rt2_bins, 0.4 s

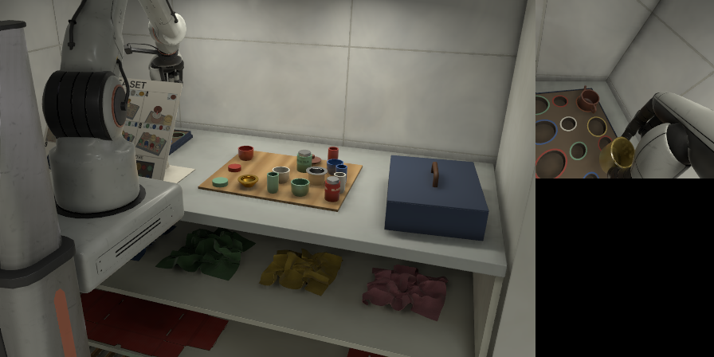R 733 313 135, 2 1 -100, 76 64 2, 30, tips 21 31 177, 22 99 178, 9 64 89, -14 60 80, -31 60 72. Base. Camera -620 -633 580, 84 36 -40, 39 -92 0

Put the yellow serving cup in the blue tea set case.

0 149 188 107 129 128 128 228 128 128 128 128 128 128 128 128 128 128 128 128 128 128 128 128 128 128
